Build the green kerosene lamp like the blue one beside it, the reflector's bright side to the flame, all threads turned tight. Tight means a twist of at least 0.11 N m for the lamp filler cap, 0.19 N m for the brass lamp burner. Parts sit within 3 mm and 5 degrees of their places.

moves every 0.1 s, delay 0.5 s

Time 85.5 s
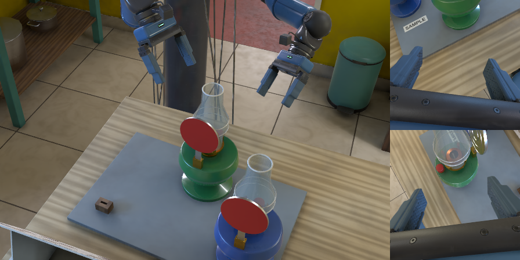C543 R497683495544580459432500427094e466690578 L561717514451566443448530580094e569693623

hold
hold
hold
hold
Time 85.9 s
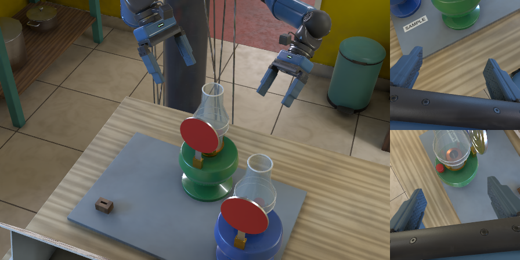C543 R497683495544580459432500427094e466690578 L561717514451566443448530580094e569693623

hold
hold
hold
hold
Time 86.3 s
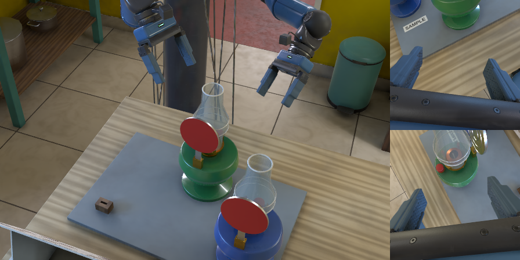C543 R497683495544580459432500427094e466690578 L561717514451566443448530580094e569693623

done
